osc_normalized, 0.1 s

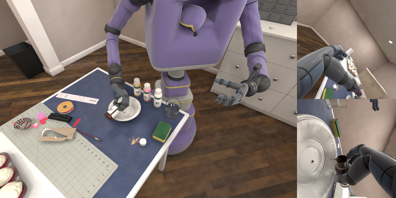R 338 -410 85, 60 -40 -70, 72 64 25, 34, tips 17 8 106, 26 57 107, 7 57 107. L 501 -23 304, -35 -94 4, -94 35 0, 83, tips 17 11 104, 26 -92 107, 7 -92 107. Camera 870 -346 689, -68 11 -72, 16 99 1

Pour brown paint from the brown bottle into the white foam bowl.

[0.000, 0.000, 0.000, 0.000, 0.000, 0.000, 0.54, 0.000, 0.000, 0.000, 0.000, 0.000, 0.000, 0.000, 0.000, 0.000, 0.000, 0.000, 0.000, 0.000, 0.000, 0.000, -1.00, 0.000, 0.000, 0.000, 0.000, 0.000, 0.000, 0.000, 0.000, 0.000]
